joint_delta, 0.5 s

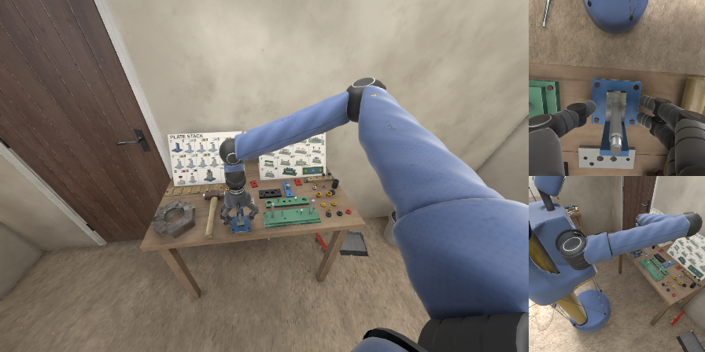R joints 100 24 -114 112 -68 2 93, 666 -39 841, -1 2 -100, 12 99 2, 68, tips 0 -46 174, 15 44 175, -15 44 175. Torso joints 673. Base. Head -14 38. Camera 141 -25 1501, 76 -19 -62, -24 -97 0

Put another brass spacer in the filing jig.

R573504534508466570517501t500500500i500500500m500500500 B500500500
